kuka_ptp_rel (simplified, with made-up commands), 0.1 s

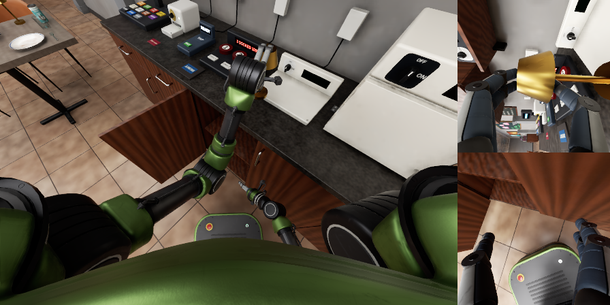R joints -14 -41 116 50 -30 84, 325 -142 603, 52 -4 -85, -38 -91 -19, 126, tips 0 -75 146, 12 74 147, -12 74 147. L joints -37 37 113 -10 -104 7, 647 -148 1133, 91 -40 -5, -4 2 -100, 44, tips 0 30 144, 12 -31 146, -12 -31 146. Torso joints 469. Camera 97 -3 1457, 48 -1 -88, -3 -100 0

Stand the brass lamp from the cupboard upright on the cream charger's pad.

L: PTP_REL {A1 -1.18, A2 1.70, A3 -3.78, A4 0.03, A5 1.82, A6 0.40}
L: GRIP(28.9)
L: SET_thumb({thumb_x 0.0, thumb_y 1.5, thumb_z 1.5})
L: SET_index({index_x 0.0, index_y 1.0, index_z -0.9})
L: SET_middle({middle_x 0.0, middle_y 1.0, middle_z -0.9})
